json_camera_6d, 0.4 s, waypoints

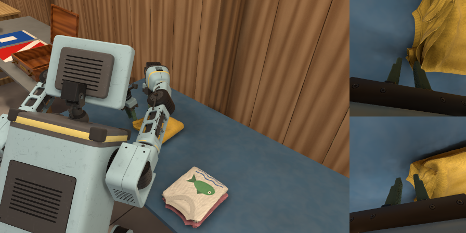R -122 -54 1482, -6 91 40, 73 32 -60, 26. L -215 2 1395, 18 76 63, 71 34 -62, 26. Base. Camera 872, 3 -81 -58
{"right": {"position": [-0.122, -0.054, 1.482], "rotation": [0.680, -0.258, 0.687, 0.731, 0.316, -0.604], "gripper": 0.026}, "left": {"position": [-0.215, 0.002, 1.395], "rotation": [0.677, -0.560, 0.478, 0.712, 0.336, -0.616], "gripper": 0.026}, "base": [0.000, 0.000, 0.000]}

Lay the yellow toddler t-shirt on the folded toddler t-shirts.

{"right": {"position": [-0.121, -0.065, 1.473], "rotation": [0.677, -0.262, 0.688, 0.727, 0.381, -0.571], "gripper": 0.026}, "left": {"position": [-0.214, -0.011, 1.388], "rotation": [0.683, -0.556, 0.474, 0.718, 0.394, -0.573], "gripper": 0.026}, "base": [0.000, 0.000, 0.000]}
